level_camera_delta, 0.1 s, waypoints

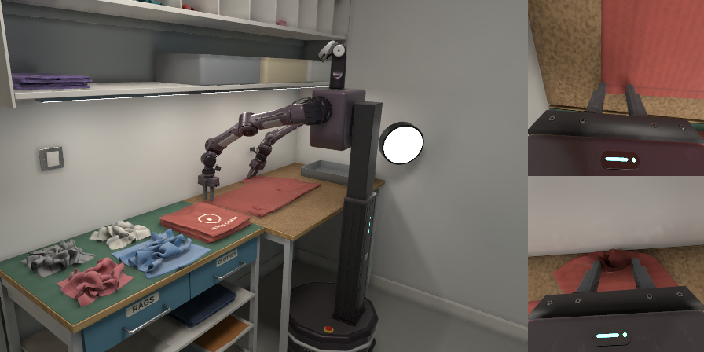R -54 690 2405, -38 88 27, 58 0 81, 49. L -269 693 1949, 0 100 0, 83 0 -56, 32. Base. Camera 1517, 1 28 96, 100 -3 0

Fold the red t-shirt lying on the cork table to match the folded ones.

L500500498 B499500500
